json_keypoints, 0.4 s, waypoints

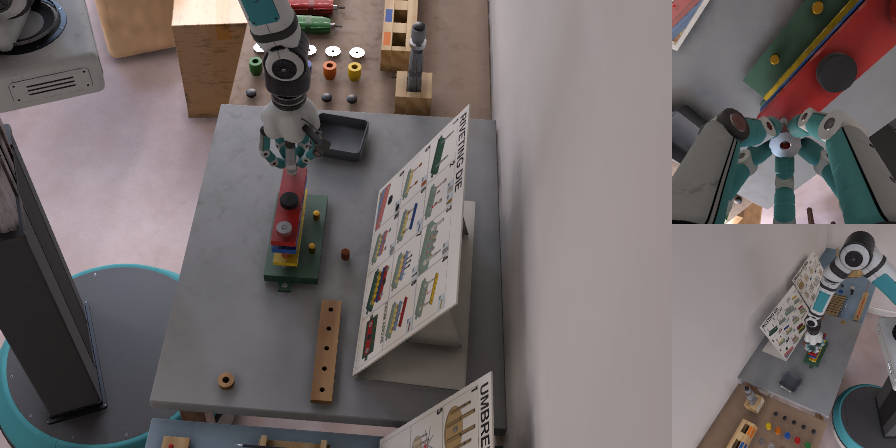R 455 -153 154, 0 0 -100, -81 58 0, 21, tips 0 -17 146, 18 -5 147, 12 17 147, -10 15 146, -17 -5 147. Base. Camera 191 -1216 1346, 19 59 -79, 95 -31 0
{"arm": {"points": [455.2, -153.3, 273.5, 471.7, -165.0, 153.5, 438.1, -141.0, 153.6], "thumb": [0.0, -17.1, 146.3], "index": [17.6, -4.9, 146.5], "middle": [11.6, 16.5, 146.6], "ring": [-10.4, 15.5, 146.3], "little": [-16.9, -4.6, 146.9]}, "base": [0.0, 0.0, 0.000]}

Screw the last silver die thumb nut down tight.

{"arm": {"points": [456.7, -154.3, 264.0, 467.1, -161.7, 144.0, 445.7, -146.4, 144.0], "thumb": [0.0, -2.1, 137.7], "index": [-6.2, 1.8, 131.8], "middle": [-3.3, -3.6, 131.7], "ring": [2.3, -1.7, 134.3], "little": [6.1, 5.2, 131.9]}, "base": [-0.1, 0.0, 0.000]}
